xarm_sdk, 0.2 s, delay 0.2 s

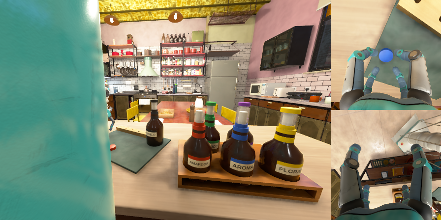R 306 -297 304, 0 0 -100, 0 100 0, 126, tips 0 -73 123, 72 0 123, 0 72 123, -72 0 123. L 133 784 50, -1 1 -100, 98 21 0, 51, tips 0 32 123, 32 0 123, 0 -32 123, -32 0 123. Base. Head 59 12. Camera 124 80 295, 51 84 -20, 86 -52 0
right.set_servo_cartesian([305.7, -297.4, 304.0, 179.8, 0.0, 179.9])
right.set_gripper_position(850)
right.move_thumb(0.0, -72.6, 123.2)
right.move_index(72.4, 0.0, 123.3)
right.move_middle(0.0, 72.4, 123.3)
right.move_ring(-72.4, 0.0, 123.3)
left.set_servo_cartesian([133.4, 783.6, 50.3, -179.8, -0.6, 102.1])
left.set_gripper_position(342)
left.move_thumb(0.0, 32.3, 123.1)
left.move_index(31.7, 0.0, 123.1)
left.move_middle(0.0, -31.9, 122.9)
left.move_ring(-32.2, 0.0, 122.9)
base.move(0.0, 0.0, 0.0)
head.move(58.9, 11.6)

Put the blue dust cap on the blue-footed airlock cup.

right.set_servo_cartesian([305.9, -297.3, 304.0, 179.9, 0.0, 179.9])
right.move_thumb(0.0, -72.5, 123.2)
right.move_index(72.3, 0.0, 123.3)
right.move_middle(0.0, 72.3, 123.3)
right.move_ring(-72.3, 0.0, 123.3)
left.set_servo_cartesian([133.9, 782.9, 23.3, -179.8, -0.6, 102.1])
left.set_gripper_position(341)
left.move_index(31.6, 0.0, 123.0)
left.move_middle(0.0, -32.2, 122.9)
left.move_ring(-31.8, 0.0, 122.9)
base.move(-0.1, 0.0, 0.0)
